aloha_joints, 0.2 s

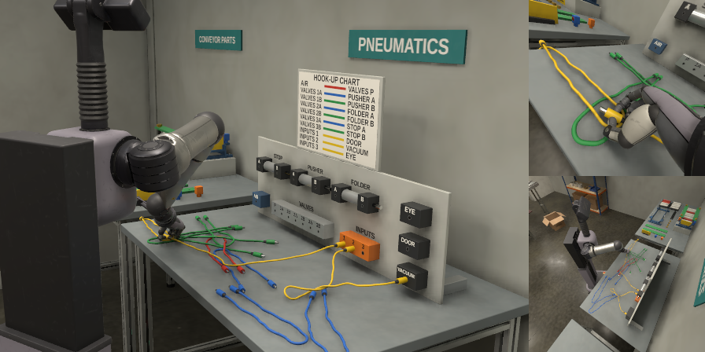R joints 104 -7 38 102 31 50 -8, 459 138 857, 10 46 -88, 98 -22 0, 3, tips 15 27 91, 16 48 92, 5 38 53, -8 36 47. Torso joints 825. Base. Camera -957 -1048 1488, 84 49 -23, 51 -86 1
[1.813, -0.119, 0.672, 1.784, 0.537, 0.868, -0.136, 0.04, 0.015, 0.027, 0.091, 0.016, 0.048, 0.092, 0.005, 0.038, 0.053, -0.008, 0.036, 0.047, 0.825, 0.000, 0.000, 0.000]

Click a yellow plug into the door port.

[1.818, -0.116, 0.673, 1.791, 0.537, 0.869, -0.135, 0.00, 0.017, 0.045, 0.081, 0.018, 0.031, 0.081, 0.005, 0.038, 0.053, -0.008, 0.036, 0.047, 0.825, 0.000, 0.000, 0.000]
